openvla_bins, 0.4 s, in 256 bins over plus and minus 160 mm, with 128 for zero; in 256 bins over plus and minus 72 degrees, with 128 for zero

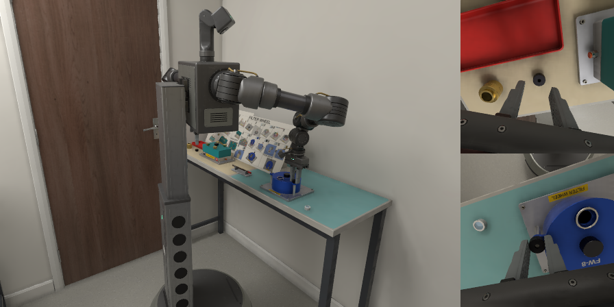R 305 124 1427, -2 95 30, -54 -26 80, 24. L -234 -79 2120, -1 95 31, 19 31 -93, 39. Base. Camera 639, 1 -95 -30

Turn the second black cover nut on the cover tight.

128 129 128 129 50 103 91 128 128 128 128 128 128 91 128 128 128
